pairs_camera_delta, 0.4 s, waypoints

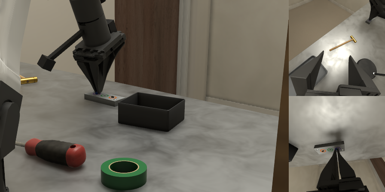R -98 -17 1007, 23 80 55, -82 -15 56, 4. L -420 -169 1182, 75 62 24, -2 39 -92, 75. Camera 291, 2 -96 -28

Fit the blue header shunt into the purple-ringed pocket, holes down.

R: position x=-2 y=-10 z=-18 rotation rx=+8.3 ry=+2.7 rz=-6.7 grip=-1 | L: position x=+0 y=+0 z=+0
